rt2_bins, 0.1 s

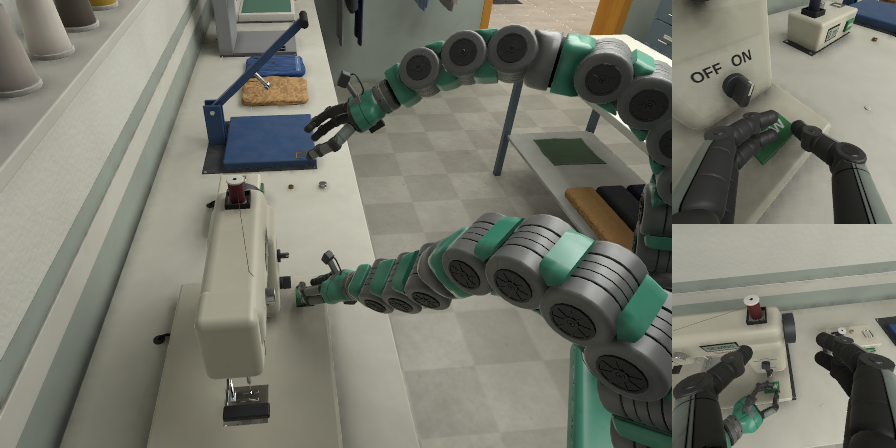R 748 -146 406, 76 32 -57, 39 -92 0, 70, tips 0 -44 146, 12 43 147, -12 43 147. L 740 -91 67, 78 -29 -56, -35 -94 -1, 13, tips 0 16 146, 12 -14 146, -12 -14 146. Camera 391 636 870, 29 -73 -61, -93 -37 1

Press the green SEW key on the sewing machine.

0 126 126 129 128 128 128 113 128 128 128 128 128 128 128 128 128 126 131 135 128 128 128 212 128 131 128 128 125 128 128 124 128
